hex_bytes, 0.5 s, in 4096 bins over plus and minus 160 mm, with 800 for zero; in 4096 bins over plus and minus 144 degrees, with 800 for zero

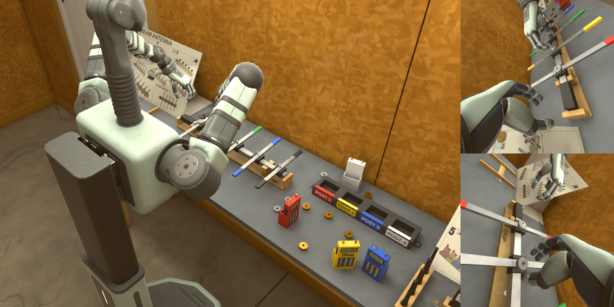R -58 923 1249, -1 100 3, -16 -3 99, 32, tips 12 16 105, 20 60 105, 5 60 106, -8 34 55. L -209 901 1423, 0 100 0, -98 0 22, 35, tips 13 -16 104, 20 -63 105, 6 -64 106, -8 -34 56. Base. Camera 1031, -1 65 76, 100 2 0

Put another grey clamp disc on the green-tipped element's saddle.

65237654180480465495680780F8008008008008008008008008008008047FB7FD800800800907800800800800800800800800800800800800800800800
